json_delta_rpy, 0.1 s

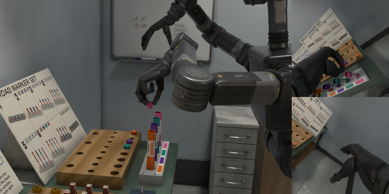R 459 -270 292, 0 0 -100, 100 0 0, 96, tips 15 -12 123, 21 106 124, 4 106 125, -13 107 122, -28 104 102. L 466 56 147, 1 0 -100, -100 6 -1, 13, tips 15 -34 124, 23 -61 125, 6 -63 125, -10 -41 57, -22 -41 52. Base. Camera 393 1323 481, 7 -97 -24, -100 -8 3

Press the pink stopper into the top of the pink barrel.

{"left": {"position": {"x": -7.5, "y": 2.4, "z": -2.0}, "grip": 0.00, "ring": {"ring_x": -0.9, "ring_y": -2.0, "ring_z": -0.8}}}
